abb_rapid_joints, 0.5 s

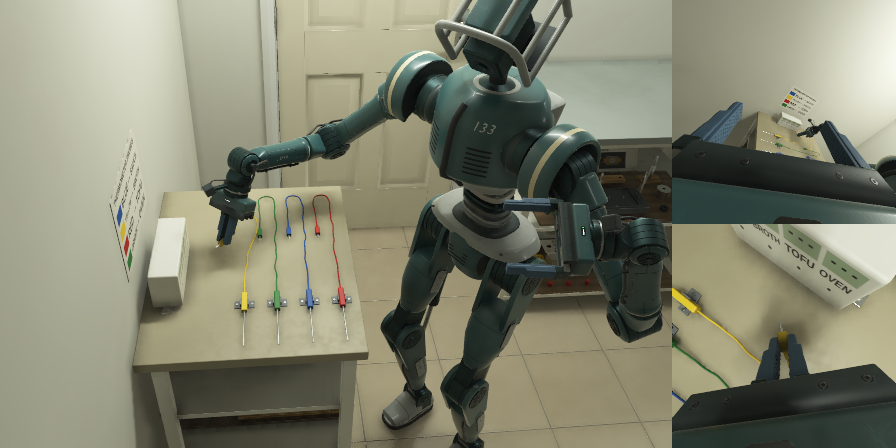R joints 20 39 -9 91 -134 79 -10, 530 -369 53, 41 13 -90, 31 -95 1, 12. L joints 3 47 54 128 -68 76 3, 354 337 461, 72 -69 -7, -64 -69 34, 110. Torso joints 488. Base. Camera 1094 806 1144, -48 -61 -63, -80 60 3
T_ROB_R: MoveAbsJ [19.7,39.0,-9.1,90.5,-134.5,78.9,-10.3], vmax, fine, tool0;
T_ROB_R: g_MoveTo 12.0;
T_ROB_L: MoveAbsJ [2.9,47.4,54.0,127.8,-68.2,75.6,3.0], vmax, fine, tool0;
T_ROB_L: g_MoveTo 110.0;
Set_torso [487.9];
Set_base [0.0,0.0,0.0];

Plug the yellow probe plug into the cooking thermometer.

T_ROB_R: MoveAbsJ [27.5,30.6,-16.9,87.7,-152.4,81.8,17.9], vmax, fine, tool0;
T_ROB_R: g_MoveTo 0.4;
